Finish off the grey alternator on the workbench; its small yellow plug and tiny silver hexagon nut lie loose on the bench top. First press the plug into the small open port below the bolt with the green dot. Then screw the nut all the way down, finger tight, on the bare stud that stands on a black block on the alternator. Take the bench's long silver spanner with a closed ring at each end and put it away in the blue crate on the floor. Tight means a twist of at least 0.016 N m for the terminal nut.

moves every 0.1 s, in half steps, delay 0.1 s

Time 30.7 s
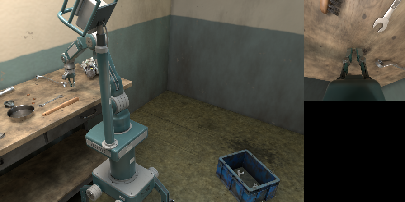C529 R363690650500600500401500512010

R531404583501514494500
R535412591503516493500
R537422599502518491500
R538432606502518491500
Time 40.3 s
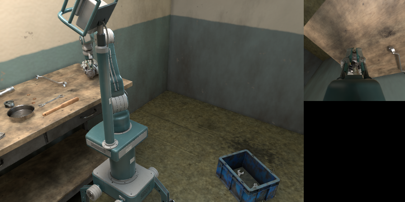C529 R392669677508600502406508466009

R504466579509564494500
R495478595511564494500
R487488607511562494500
R480502612511554496500
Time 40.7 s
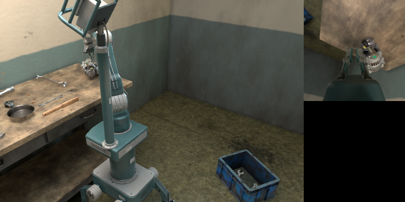C529 R393662694513599503402513514009

R475514609509546496500
R479528586507534496500
R490536559506522499500
R498532531
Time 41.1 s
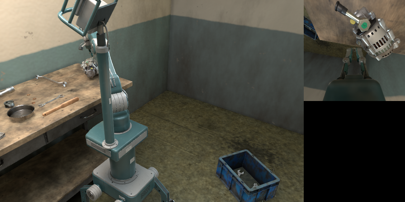C529 R388664716518598503413515548009

R502526510502502500500
R504512499
hold
hold
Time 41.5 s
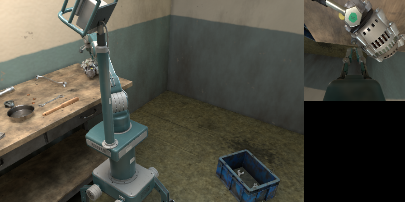C529 R388670720519598504416514552009

hold
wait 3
R502508498
R504520497
R505518497
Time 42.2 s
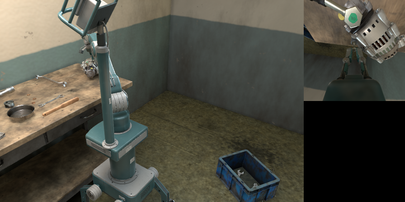C529 R388672720519598504416514552009

R505510497
R504506499
R502506500
hold
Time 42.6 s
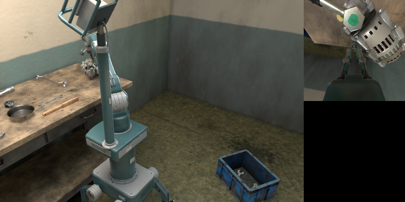C529 R389675720519598504416514552009

hold
hold
R502498498
R502500498
R502502498
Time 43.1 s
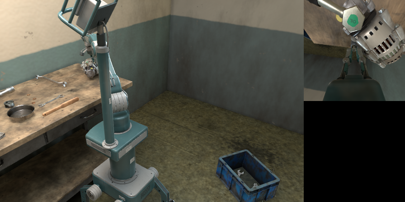C529 R389676720519598504416514552009

R502502498
hold
R502500498
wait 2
R502498498509544502500
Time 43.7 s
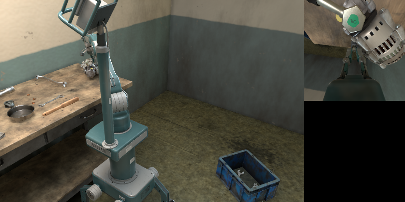C529 R389676720519598504416514552009

R504496497517588505500
R503496495520606506500
R503496495522612506500
R501496494522616506500
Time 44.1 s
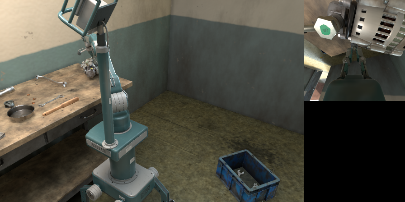C529 R389676720518598504462503592009

R501496494521612504500
R501496494517584503500
R501496496511556504500
R501496496507542503500
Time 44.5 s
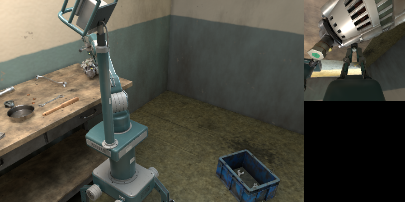C529 R389676719519598504531490595009

R501496496507538503500
R499496496508536500500
R499496496506534501510
R501496496502512502505
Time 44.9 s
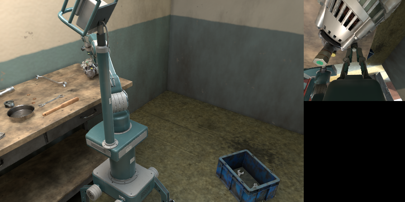C529 R389676719519598504557486581009

R502496498496482501500
R500496498494466499500
R502498500494462499500
R502496500494462499500
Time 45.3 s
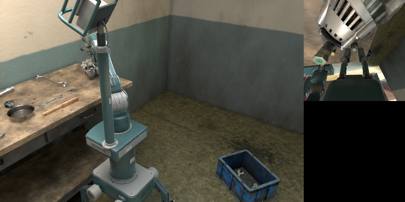C529 R389676719518598504546488588015

R502496500491462498500
R502496500489442496500
R500498502483410495500
R500496502479390496500
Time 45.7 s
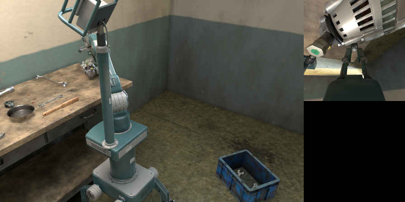C529 R389676720519598504508495600014

R500498502479386496500
R500496500478384494500
R498498500478384494486
R500498498489442498500
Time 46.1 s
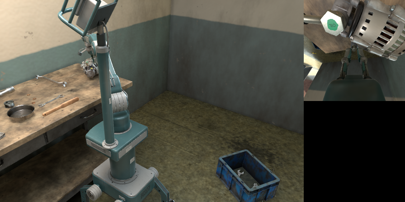C529 R389676720519598504430510571014

R504496497507536503500
R503496495517598505500
R503496495522616506500
R503496493524616505500
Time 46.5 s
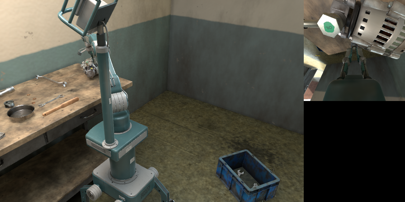C529 R389676720518598503454505589010

R501496494524618505500
R501496494521616504500
R499496494521612504500
R501496496513560503510
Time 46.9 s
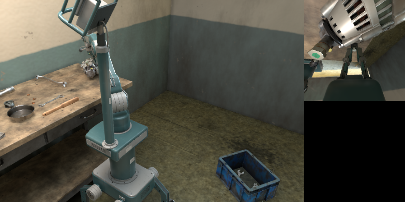C529 R389676719519598504538489592010

R502496498496474501504
R502496500485426497500
R502496500487434497500
R502496500491454498500
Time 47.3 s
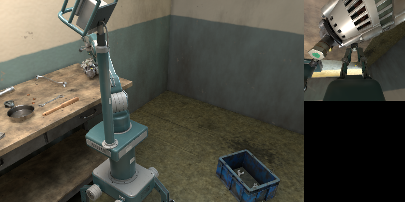C529 R389676719519598504522492597015

R502496500494462499500
R500498500494462499500
R500498500491462498500
R500498500489450498500
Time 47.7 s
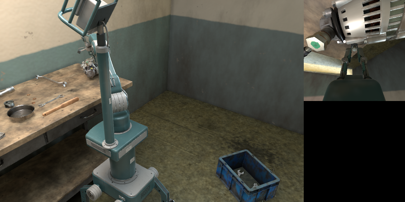C529 R389676720518598504492497600014

R500496500485420497500
R500496500481396496500
R498498500478388494500
R500498500485420497486
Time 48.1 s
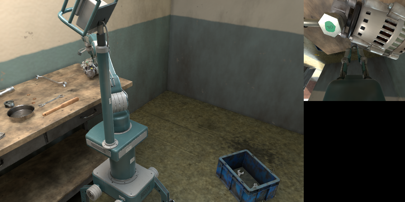C529 R389676720518598504435509575014

R502496498502508502500
R503496495517584503500
R503496495521614504500
R503496495522616506500
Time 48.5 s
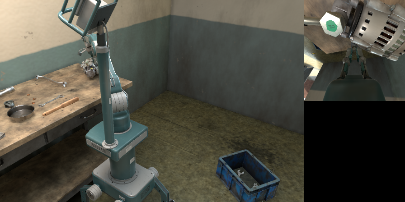C529 R389676720519598504448507585009

R503496493524616505500
R501496494524616505500
R501496494522614506500
R499496494517594505510
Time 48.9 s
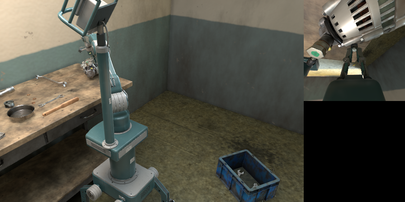C529 R389677719518598504532490594009

R499496496508538500505
R502496498498486498500
R500496498494466499500
R502496500494462499500
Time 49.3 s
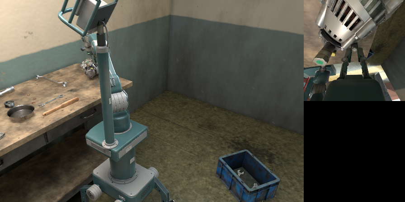C529 R389676719519598504550487586014

R502496500494462499500
R502496500491458498500
R502496500487430497500
R502498502483406495500
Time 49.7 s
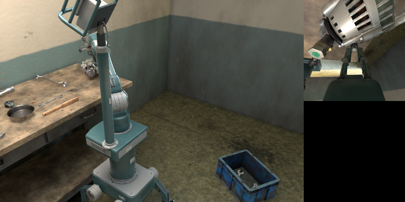C529 R389676720519598504519493598014

R502496502485418497500
R500498500489446498500
R500498498491460498500
R500498498491462498500
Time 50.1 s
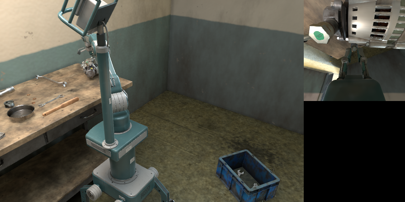C529 R389676720518598504466503594014

R500496500494462499500
R500496500494460499500
R500496500487434497500
R500498500483414495486
